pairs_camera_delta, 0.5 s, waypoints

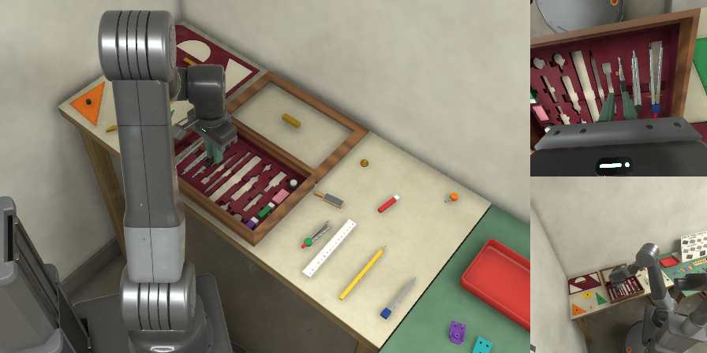R -116 -50 1430, 0 61 79, -72 -55 42, 14. Base. Camera 1148, 0 -61 -79

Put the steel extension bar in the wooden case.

position x=+77 y=+39 z=-59 rotation rx=-0.3 ry=+21.3 rz=+27.9 | base forward=+0 left=+0 turn_left=+0.0
